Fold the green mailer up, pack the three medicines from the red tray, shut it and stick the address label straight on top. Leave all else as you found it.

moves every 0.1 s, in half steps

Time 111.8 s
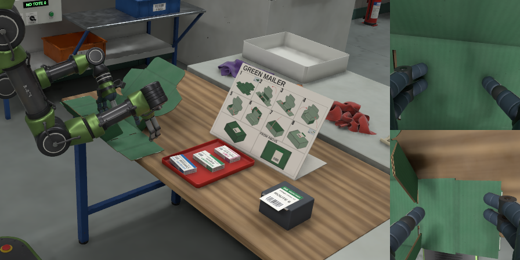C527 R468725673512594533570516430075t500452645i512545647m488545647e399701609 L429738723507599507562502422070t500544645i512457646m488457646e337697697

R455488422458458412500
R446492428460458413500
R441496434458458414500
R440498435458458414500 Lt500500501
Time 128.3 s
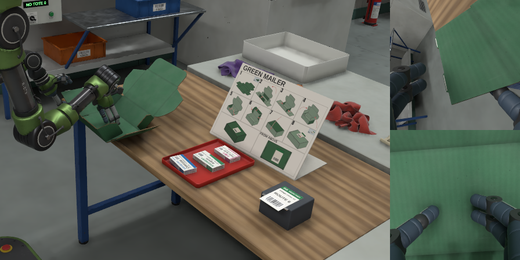C527 R431738708519597513562498422040t500471646i512528646m488528647e386703617 L381729756547556568515571431074t500547645i512455646m488456646e291704671

L502460515414486455500
L505470507408486458500
L508478497404486463500
L515482486402488469500
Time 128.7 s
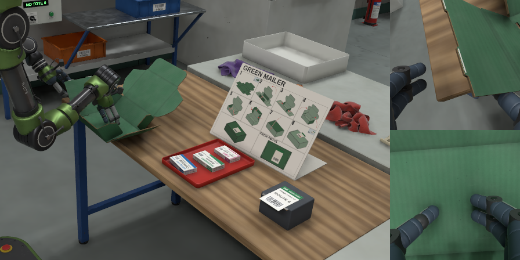C527 R431738708519597513562498422040t500471646i512528646m488528647e386703617 L381725756557570542533527410074t500546645i512455646m488456646e299705678

L523486475398490476500
L528492466396492482500
Rm500504503 L534492453401490494500
L542488435410484516500
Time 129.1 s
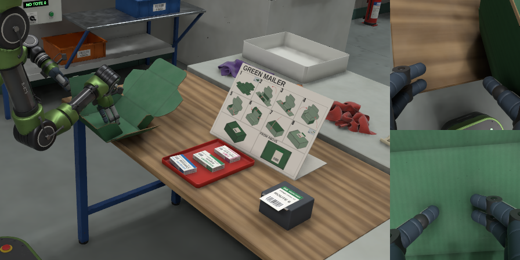C527 R431738708519597513562498422040t500471646i512528646m488528647e386703617 L386724751563577506538475411073t500545645i512455646m488456646e305705688

L549486418425482535500
L557492409440484543500
L557502409454488537500t500500501
L552514421466496523500
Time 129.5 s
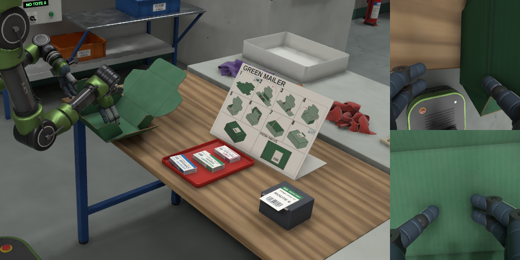C527 R431738708519597513562498422040t500471646i512528646m488528647e386703617 L393723739549586485550458424072t500544645i512455646m488456646e309705692

L537516444
L514506478492500503500t500503500
L488496516507500495500
L459488557524502482500t500506500
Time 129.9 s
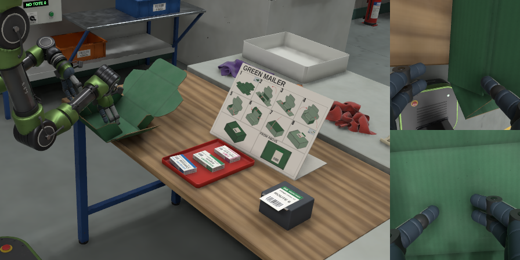C527 R431738708519597513562498422040t500471646i512528646m488528647e386703617 L396724734546586480552455428071t500543646i512455646m488456646e310704692

L441490587544508469500
L435498600561514458500t500505499
L440506591574518462500
L450508574588518477500
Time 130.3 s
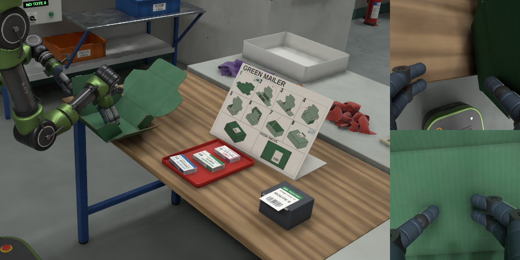C527 R431738708519597513562498422040t500471645i512528646m488528647e386703617 L388723747560580498541467415076t500548645i512455646m488456646e306705690

L463504553582512493500t500499500
L478500531560506502500t500498500
Lt500497500
L496498504514502502500
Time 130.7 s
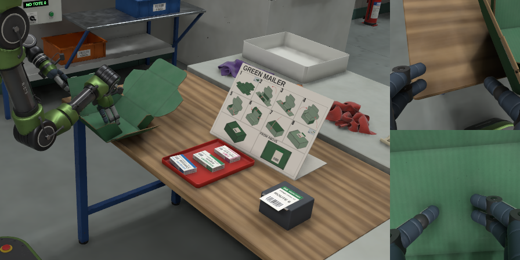C527 R431738708519597513562498422040t500471646i512528646m488528647e386703617 L383724754562575523536499407074t500546645i512455646m488456646e303705685

hold
hold
Rm500504502
hold
L492484512503496503500t500492500i500508500m500508500
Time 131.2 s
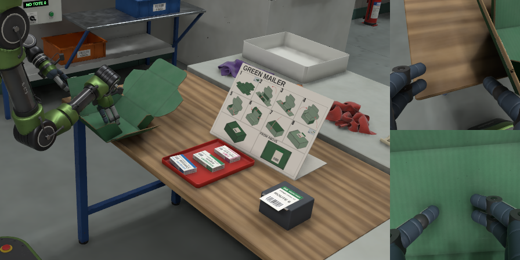C527 R431738708519597513562498422040t500471646i512528646m488528646e386703617 L383724754562574524535500406073t500545645i512455646m488456646e303705685

L474448535509492508500t500488500i500513500m500512500
L475412555514484515500t500488500m500512500
Rm500503503 L502386564511474521500i500505500m500505500
L547382553504468525500t500481496i500514498m500514498
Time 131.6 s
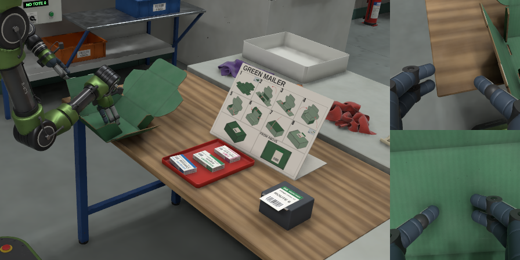C527 R431738708519597513562498422041t500471646i512528646m488528646e386703617 L380714761556577531541507409050t500533645i512466646m488467646e306705690

Rm500503504 L595392523496468526500t500470490i500523494m500523494
L628416492487472529500t500473490i500523494m500523494
L649446462480478531500t500513504i500492502m500492502
L656480446476482535500i500484505
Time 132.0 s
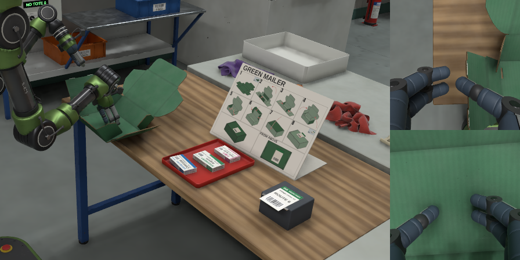C527 R431738708519597513562498422040t500471646i512528646m488528646e386703617 L398700762537587534554510416019t500516642i512480644m488481644e320701704

L655516438473484543500
L642552437469484550500
L624586445468482557500t500503500
L593604457475484552500
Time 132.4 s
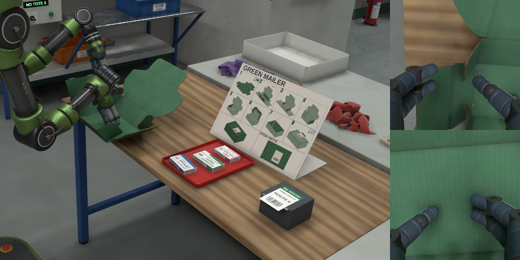C527 R431738708519597513562498422040t500471646i512528646m488528646e386703617 L419708754510597521559511420045t500532646i512469647m488469646e340692711

L557604473484488536500
L527594482
L512584487496498507500
Rm500505503 L506568487
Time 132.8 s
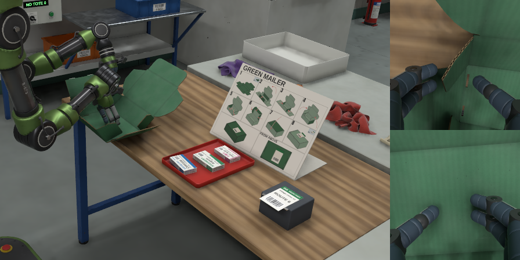C527 R431738708519597513562498422040t500471646i512528646m488528647e386703617 L424722751497599515560514422046t500532645i512469647m488469647e346688711

L504546490
hold
hold
hold
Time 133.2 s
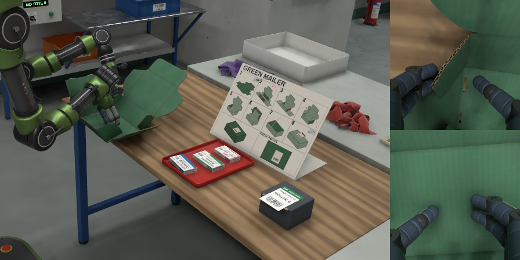C527 R431738708519597513562498422040t500471646i512528646m488528646e386703617 L425726750497599515560514421046t500532645i512469647m488469647e346689710

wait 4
L500498500
hold
hold
Lt500495500i500506500m500505500
Rm500505503
Lt500495500m500505500
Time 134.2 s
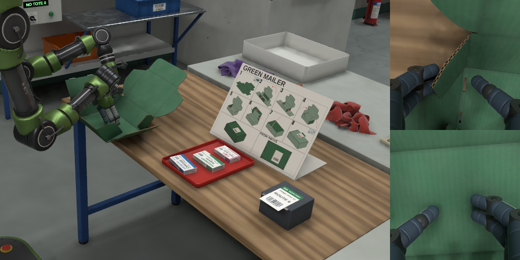C527 R431738708519597513562498422040t500471646i512528646m488528646e386703617 L425726750497599515560514421039t500529645i512473647m488472646e346689710

Lt500495500i500506500m500505500
Lt500495500i500506500m500505500
Lt500495500i500506500m500505500
Lt500495500i500506500m500505500
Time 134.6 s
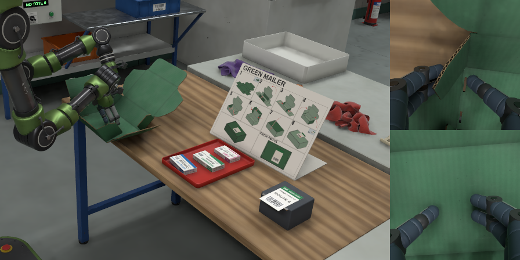C527 R431738708519597513562498422040t500471646i512528646m488528646e386703617 L425726750497599515560514421028t500523645i512479647m488477647e346689710

Lt500495500i500506500m500505500
Lt500495500i500506500m500505500
Lt500495500i500506500m500505500
Lt500495500i500506500m500505500
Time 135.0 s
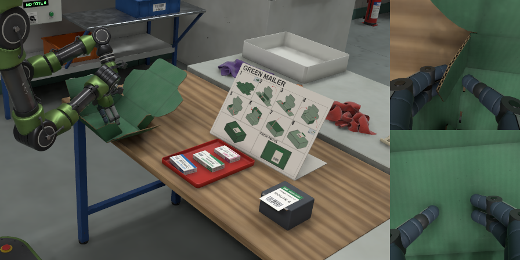C527 R431738708519597513562498422040t500471646i512528646m488528646e386703617 L425726750497599515560514421016t500517645i512486647m488482647e346689710

Lt500495500i500506500m500505500
Lt500495500i500506500m500505500
Lt500495500i500506500m500506500
Lt500495500m500506500
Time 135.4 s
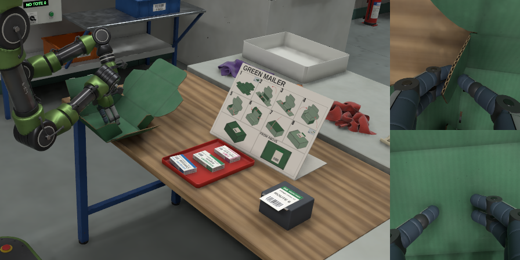C527 R431738708519597513562498422040t500471646i512528646m488528646e386703617 L425726750497599515560514421004t500511645i512492647m488488647e346689710

Lt500495500i500504499m500506500
L498500493503500494500t500496498i500505498m500504498
L490500481506502484500t500484492i500514493m500513494
L486504471510502477500t500474483i500523487m500521488
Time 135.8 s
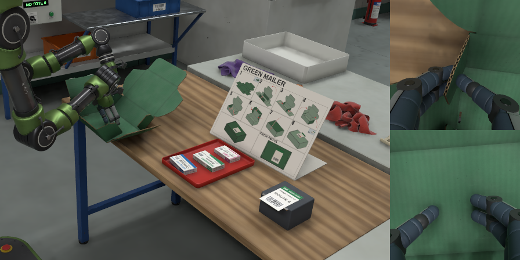C527 R431738708519597513562498422040t500471646i512528646m488528646e386703617 L425726749499599516560513421000t500509645i512494647m488491647e344691709

L483508468513504471500t500470479i500526484m500524486
L486508474511502475500t500472481m500523487
Li500527485
L495506490
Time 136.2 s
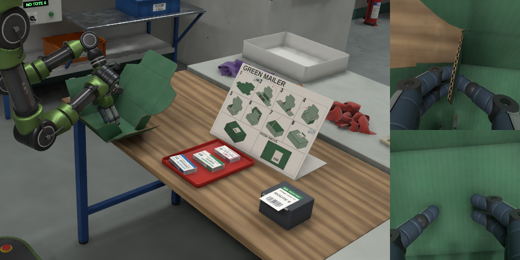C527 R431738708519597513562498422040t500471646i512528646m488528646e386703617 L423727745513597522561510422000t500507644i512494646m488493646e335696703

L498504493500502497500i500527484m500522488
hold
hold
hold
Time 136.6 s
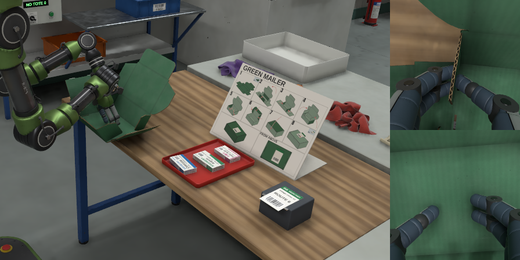C527 R431738708519597513562498422040t500471646i512528646m488528646e386703617 L423727745515596523561509421000t500507644i512494646m488493646e334697702

R492482491515482484500t500492500i500508500m500514502
R488440487526462462500t500484500i500516500m500525501
R483398482537444444500t500477500i500524500m500537499
R480362480539438433500t500474500i500527500m500530497
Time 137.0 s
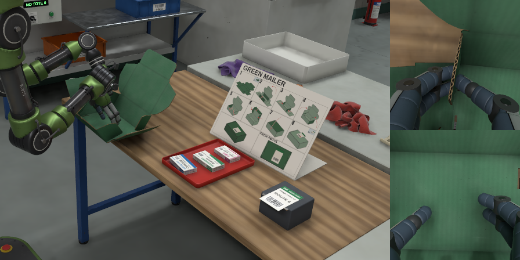C527 R430732708529592525573496431072t500457646i512541647m488550648e382704611 L423727745515596523561509421000t500507644i512494646m488493646e334697702

R480348477536438427500t500473500i500524500m500521498
R483346471531442426500t500477499i500519500m500514499 L499504499
R497360444526456429500t500486499i500514499m500507500
R513382410522470434500i500509499
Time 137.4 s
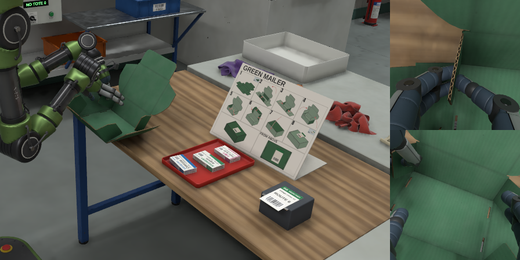C527 R428711705546573550585479452123t500429646i512567647m488572646e376705602 L423727745515596522561509421000t500507644i512494646m488493646e334697702

R531416375513478428500t500498500i500505500
R539446360508476419500
R532472389501464415500
R520488429498452415500
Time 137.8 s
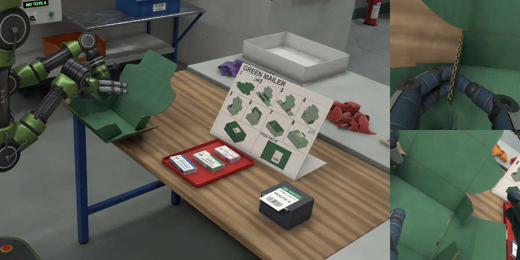C527 R434697686562544565577447463126t500425645i512574647m488573646e363704586 L423727745515596522561509421000t500507644i512494646m488493646e334697702

R509498465494442417500
R503502484493438418500
R502504491493436418500
R502504491493434418500
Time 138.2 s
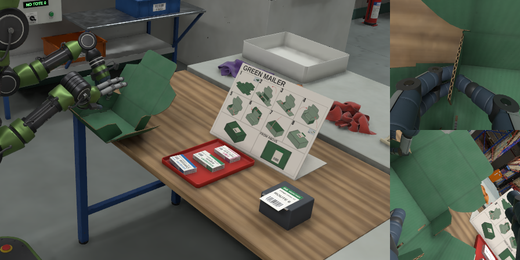C527 R435697682553521582555418485126t500425645i512574647m488573646e354702581 L423727745515596522561509421000t500507644i512494646m488493646e334697702

R504502493493434418500
R504502493491434420500
R505502494491434420500
R504500496491434420500
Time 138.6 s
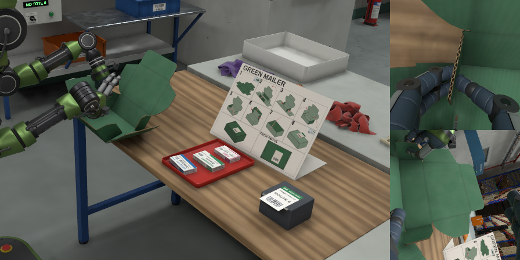C527 R436697681527506596518402501126t500425645i512574647m488573646e354703586 L423727745515596522561509421000t500507644i512494646m488493646e334697702

R504500496493434418500
R504498496493434418500
R505500494491434420500
R508498488490436418500
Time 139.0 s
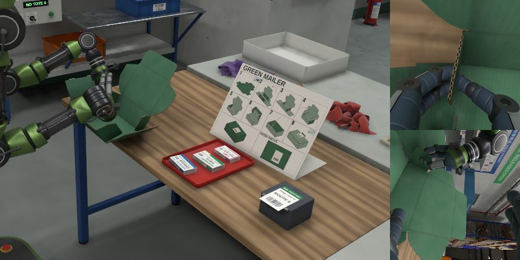C527 R436696681495505600475403503126t500425645i512574647m488573646e360704592 L423727745514596522561509421000t500507644i512494646m488493646e334697702

R517492457484450413500
R530484419478466411500
R540482386474482412500
R545488369470492419500
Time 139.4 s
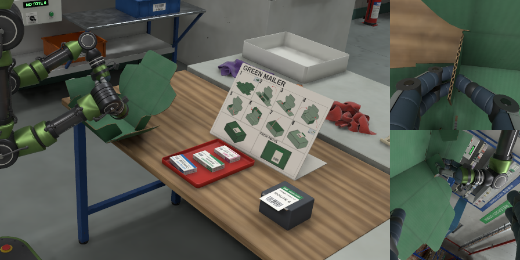C527 R440695672478520595435424501126t500425645i512574647m488573646e365705595 L423727745514596522561509421000t500507644i512494646m488493646e334697702

R547518367466492430500
R547550376463486437500
R544586394457470440500
R538610416454456443500
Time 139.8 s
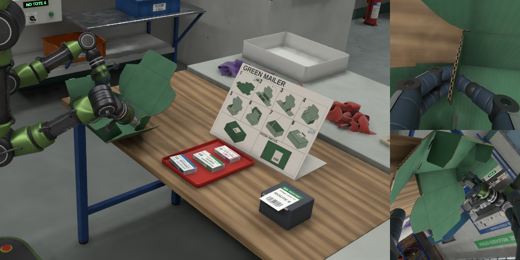C527 R447701653483543588412453506126t500425645i512574647m488573646e364705597 L423727745515596522561509421000t500507644i512494646m488493646e334697702

R527624446453440445500
R514624472456434450500
R505592491468448464500
R500554497
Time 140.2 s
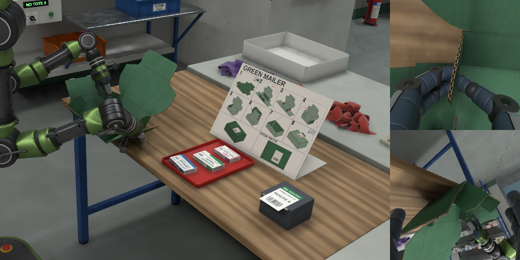C527 R451719646473567569404477485126t500425645i512574647m488573646e367705597 L423727745514596522561509421000t500507644i512494646m488493646e334697702

R499522499491486489500
Lt500473483i500528484
hold
hold
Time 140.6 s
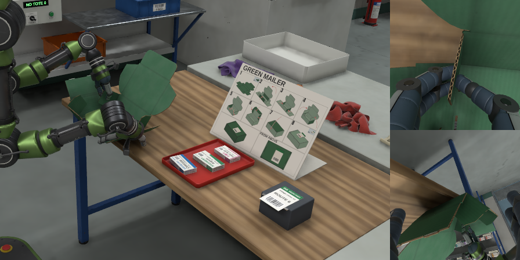C527 R451722646472571565404481480126t500425645i512574647m488573646e367705597 L423727745514596522561509421000t500507644i512494646m488493646e334697702

R480510522499500504500
R461518546
R447510560502500489500
R441492563504500466500
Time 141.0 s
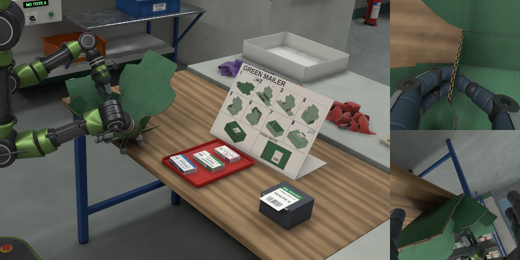C527 R447724651472571565404480480126t500425645i512574647m488573646e364705596 L423727745514596522561509421000t500507644i512494646m488493646e334697702

R440470564500498446500
R441458568492498434500 L497504497501500499500
R442460577483496426500 L487508488506502487500
R445472582479494422500 L475512477513504471500
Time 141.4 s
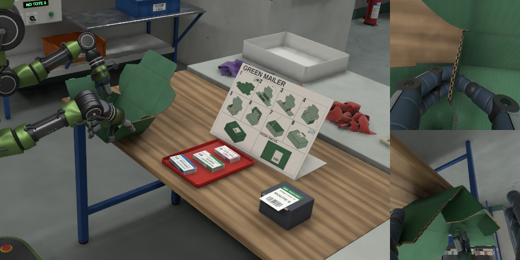C527 R438720661494578562403509479126t500425645i512574647m488573646e350702586 L423727745516596523561509421000t500507644i512494646m488493646e333698701

R451486579480492426500 L464520468517504457500
R459498570484494434500 L461528465520504448500
R467508561487496445500 L467532471519502452500
R471514557489500455500 L473536479515502462500
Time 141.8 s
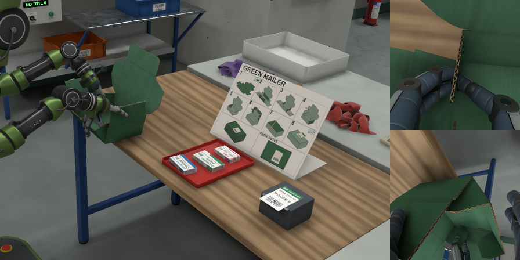C527 R432719672521581554412540474126t500425645i512574647m488573646e352699571 L418730740539587532561503421000t500507644i512494646m488493646e317704691

R472512555494512471500 L484534488
R472508555499526486500 L490532493504500490500
R474500560507542498500
R475496561512552508500
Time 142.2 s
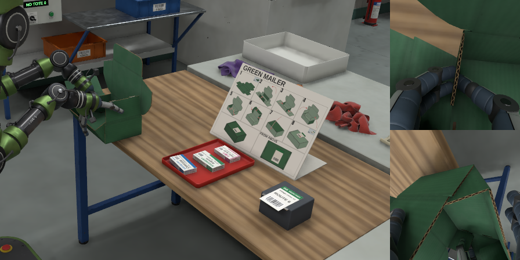C527 R428721680535579550415549481126t500425645i512574647m488573646e363701570 L417732739548580536561500421000t500507644i512495646m488493646e309705686

R478494564515558513500
R481494563516562515500t500501501
R485494562516562515500
R489496557516560515500
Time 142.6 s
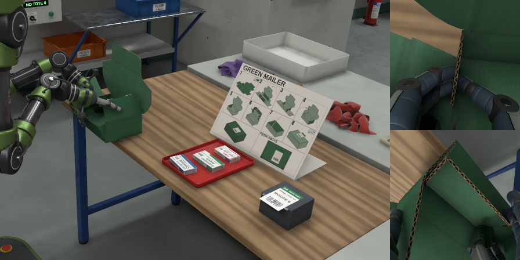C527 R425720688545578544411544513126t500423645i512574647m488574646e371705584 L417732739548580537561500421000t500507644i512494646m488493646e309705686

R494498543512544511500t500504502m500499501
R497500527506526508500t500505502
Rt500506503
Rt500507502
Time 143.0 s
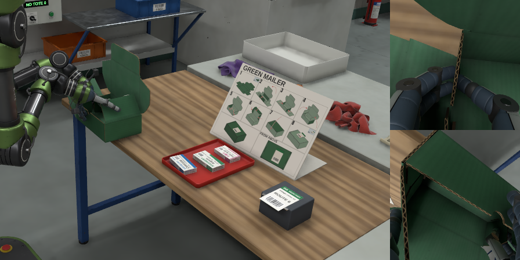C527 R424720693550578539414539531126t500422645i512574647m488576646e373706595 L417732739548580537561500421000t500507644i512494646m488493646e309705686

Rt500507502m500496502
Rt500507502m500495502
Rm500494503
Rt500506502m500493503
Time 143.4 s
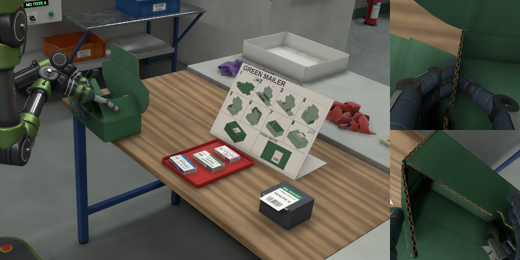C527 R424720693549578538414539532126t500425645i512574647m488577646e373706595 L417732739548580537561500421000t500507644i512494646m488493646e309705686

hold
R499504507503500505500m500492503
R489508515505500512500t500505502
R483514522510500525500m500492503
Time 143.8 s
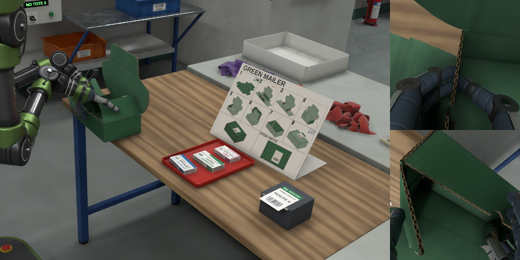C527 R423720694548579539413537532126t500426645i512574647m488574647e373706595 L417732739548580537561500421000t500507644i512494646m488493646e309705686

R482522527513502536500m500493502
R486524525513504539500 Lt500474484m500523487
R492518517512504529500m500496501
R500512506
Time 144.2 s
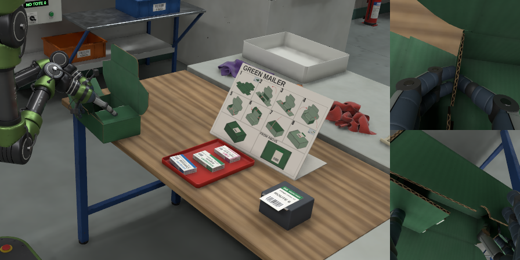C527 R420723697535583543408521534126t500425645i512574647m488570648e373706598 L417733739548580537561500421000t500507644i512494646m488493646e309705686

R507506493m500499500
R515502481500500503500m500500499
R523500472499500499500m500501500
R528500463497500497500t500503502
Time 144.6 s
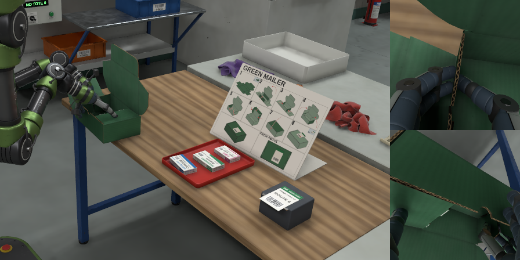C527 R421723696534583544408519535126t500429646i512574647m488571647e373706596 L417733739548580537561500421000t500507644i512495646m488493646e309705686

R530500460t500501501
R528502463499500499500t500500501m500499501
R523504472t500499500m500499500
R517506481500500503500t500499500
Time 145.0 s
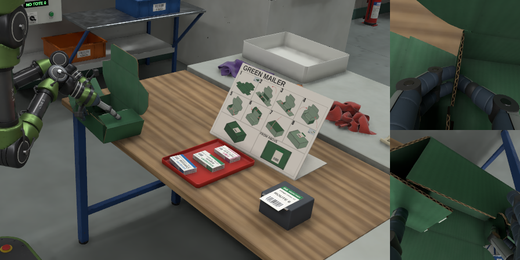C527 R425723691535583544408521534126t500428647i512574647m488574647e372705592 L417733739548580537561500421000t500507644i512494646m488493646e309705686

R511510488502500507500 L499512499
R508512494502500510500t500499500 L499508499499500501500
R507512498502500510500t500500499 L499502499
R506510500t500500499m500497501 L500498500
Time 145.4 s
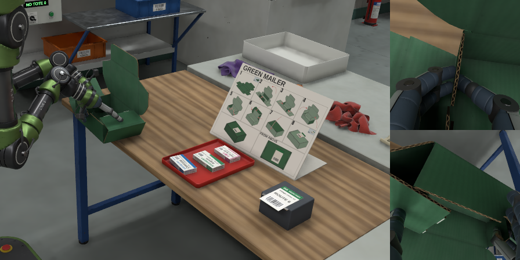C527 R426724690533583544408518535126t500425646i512574647m488574646e372705591 L417733739548580537561500421000t500507644i512495646m488493646e309705686

L500498500497500503500
L501498501
Rt500503501 L500500500
L499500499497500503500
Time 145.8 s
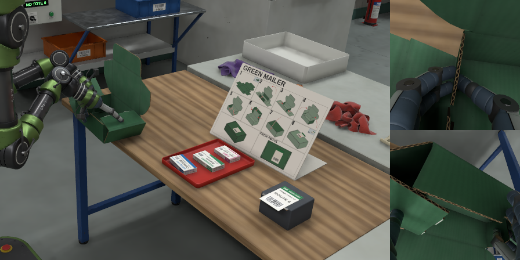C527 R427724690532584545408517535126t500423644i512574647m488574646e372705591 L417732739548580537561500421000t500507644i512495646m488493646e309705686

Rt500504502m500496502
Lm500524486
Rt500505502
Rt500505502
R503506500500500506500 L499498499t500485492i500516492m500514493
R501508501502500510500t500505502m500495502 L499492499t500499499i500502499m500501499
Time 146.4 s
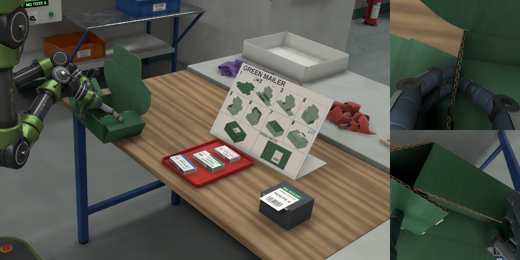C527 R427724690532584545408517534126t500424645i512574647m488575646e372705591 L417732739547581536561500421000t500508644i512494646m488493646e309705687

R502510504503500511500t500506503 L497486497t500501500i500499500m500499500
L498478496t500502500i500497500m500497500
Rm500495502 L495464490t500503500i500497500m500497500
Rt500509504 L490444481t500507500i500491500m500493500
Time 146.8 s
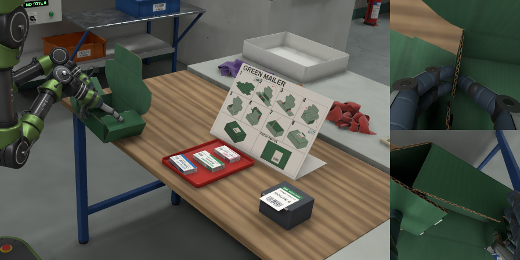C527 R427724690531584545408515535126t500422644i512574647m488573647e372705592 L416728739547581536561499421004t500511644i512491647m488489646e310705687

L486424474t500516501i500483500m500485500
Rt500510504m500497501 L484410470t500523501i500477500m500478500
Rt500510504 L476410476510506495500t500522501i500477500m500478500
Rt500511504 L464422492529516486500
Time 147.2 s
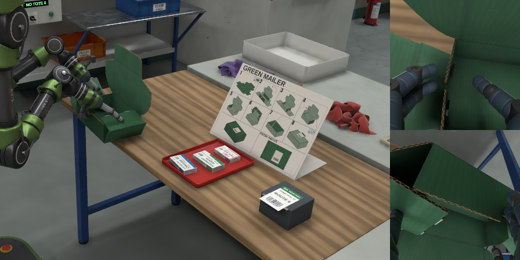C527 R427724691531584545408515535126t500423645i512574647m488573647e372705592 L414716735548580537560500420050t500534646i512467647m488467647e310705686

Rt500511504 L448438510551526479500
Rt500512504m500497501 L435450528572532473500t500503500
L428454538586536473500
Rm500498501 L424456542594534476500
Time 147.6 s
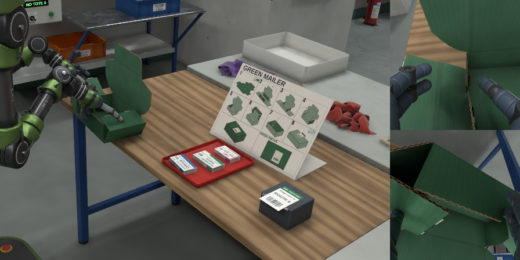C527 R427724690531584545408515535126t500424645i512574647m488573647e372705592 L405707739564556552548524416060t500539646i512462647m488462646e298706679

Rt500512505 L426458544598532483500
L433462539600532490500
Rt500513505 L447472533600534499500
L464482522598540505500
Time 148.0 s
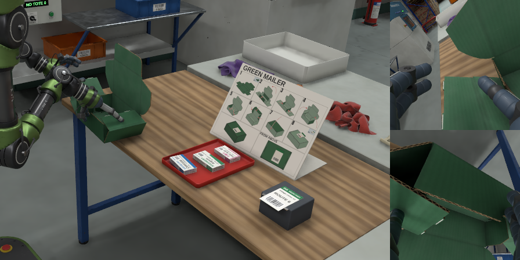C527 R427724690531583545408515535126t500424645i512574647m488573647e372705592 L395701745576523560536562431060t500539646i512462647m488462646e287704668

L478492515595544510500
Rt500514504m500498500 L486498509596548513500
L491500508594548515500
L492502506593548516500
